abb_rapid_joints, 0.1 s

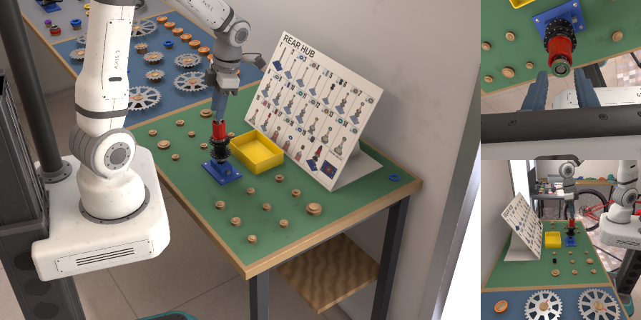R joints -28 11 127 7 54 21, 356 184 204, -22 -1 -98, 4 -100 0, 33. Torso joints 536. Camera 106 -1068 1023, 19 77 -61, 97 -26 -3
MoveAbsJ [-28.3,11.2,126.7,6.9,53.6,21.4], vmax, fine, tool0;
g_MoveTo 32.9;
Set_torso [535.8];

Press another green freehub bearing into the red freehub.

MoveAbsJ [-30.2,7.7,130.5,3.4,46.2,25.6], vmax, fine, tool0;
